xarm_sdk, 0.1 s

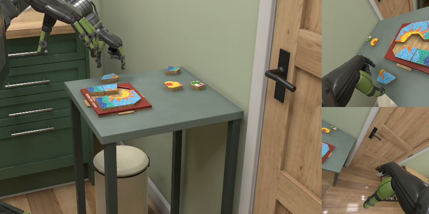R 334 -360 300, 0 0 -100, 100 0 0, 96, tips 15 -12 123, 21 106 124, 4 106 125, -13 107 122, -28 104 102. L 433 225 55, 0 0 -100, -97 26 0, 49, tips 15 -3 124, 15 -91 126, 7 -44 74, -10 -40 65, -21 -39 59. Base. Camera 430 -1417 635, 10 90 -41, 99 -10 2
right.set_servo_cartesian([334.4, -360.2, 300.1, -179.9, -0.1, 90.0])
right.set_gripper_position(850)
right.move_thumb(15.0, -12.0, 123.1)
right.move_index(21.1, 105.6, 124.2)
right.move_middle(4.0, 106.3, 125.3)
right.move_ring(-12.5, 106.7, 121.6)
right.move_little(-28.1, 104.4, 102.2)
left.set_servo_cartesian([432.5, 225.5, 55.5, -179.9, 0.0, -104.9])
left.set_gripper_position(438)
left.move_thumb(15.0, -2.9, 124.3)
left.move_index(14.7, -91.1, 125.7)
left.move_middle(6.5, -43.6, 73.8)
left.move_ring(-9.9, -39.7, 65.5)
left.move_little(-21.5, -39.3, 59.4)
base.move(0.0, 0.0, 0.0)

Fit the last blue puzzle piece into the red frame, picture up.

right.set_servo_cartesian([334.3, -360.2, 300.2, -179.9, -0.1, 90.0])
left.set_servo_cartesian([430.7, 218.2, 44.9, -179.9, 0.0, -104.9])
left.set_gripper_position(397)
left.move_thumb(15.0, -7.9, 124.3)
left.move_index(14.7, -88.1, 125.7)
left.move_middle(6.5, -43.6, 73.9)
left.move_ring(-9.9, -39.7, 65.1)
left.move_little(-21.1, -39.3, 58.8)
